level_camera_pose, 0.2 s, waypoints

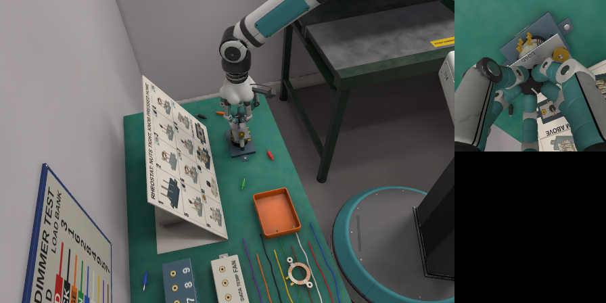R -18 761 738, 0 100 0, -98 0 -21, 22, tips 0 -16 145, 16 -6 146, 12 16 147, -12 16 147, -17 -5 146. Camera 884, -6 78 62, 100 7 0
R495690435500600500402500479022t500500500i500500500m500500500r500500500l500500500

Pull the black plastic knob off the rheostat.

R499690443499600500402499480007t500521485i469513475m477471473r523469472l532512474
